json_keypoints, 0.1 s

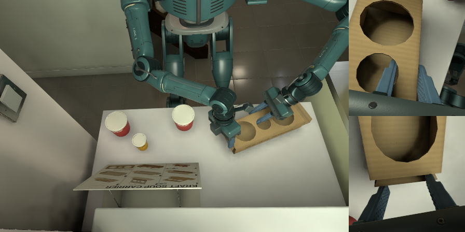R 521 82 50, 15 11 -98, 83 53 18, 59. L 433 206 37, 16 -65 -74, -95 -30 6, 31. Base. Camera 835 -27 802, -48 -9 -88, -2 100 -9
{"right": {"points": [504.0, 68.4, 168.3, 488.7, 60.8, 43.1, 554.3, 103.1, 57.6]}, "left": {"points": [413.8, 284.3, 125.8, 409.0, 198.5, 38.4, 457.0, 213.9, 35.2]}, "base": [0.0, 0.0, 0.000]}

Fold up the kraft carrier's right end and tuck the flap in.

{"right": {"points": [498.6, 74.6, 167.2, 483.9, 68.5, 42.0, 554.1, 99.7, 56.7]}, "left": {"points": [411.6, 282.4, 121.6, 411.1, 197.5, 33.9, 453.2, 211.3, 31.6]}, "base": [-0.2, 0.0, 0.000]}
